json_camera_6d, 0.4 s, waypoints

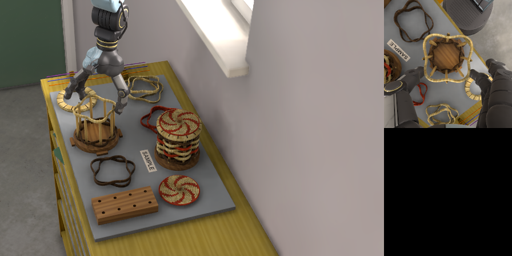R -278 -84 1872, -18 85 50, -90 -34 26, 101, tips 0 -65 176, 30 95 176, 0 59 178, -30 95 176. Base. Camera 1315, 7 -76 -65
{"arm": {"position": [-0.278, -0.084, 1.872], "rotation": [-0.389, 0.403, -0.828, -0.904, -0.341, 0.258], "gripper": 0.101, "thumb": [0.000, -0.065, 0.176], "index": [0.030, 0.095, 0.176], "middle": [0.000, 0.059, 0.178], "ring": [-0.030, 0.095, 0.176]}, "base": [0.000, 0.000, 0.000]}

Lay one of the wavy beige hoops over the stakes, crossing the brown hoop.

{"arm": {"position": [-0.280, -0.062, 1.891], "rotation": [-0.387, 0.405, -0.828, -0.905, -0.341, 0.256], "gripper": 0.086, "thumb": [0.000, -0.053, 0.177], "index": [0.030, 0.095, 0.176], "middle": [0.000, 0.042, 0.178], "ring": [-0.030, 0.095, 0.176]}, "base": [0.000, 0.000, 0.000]}
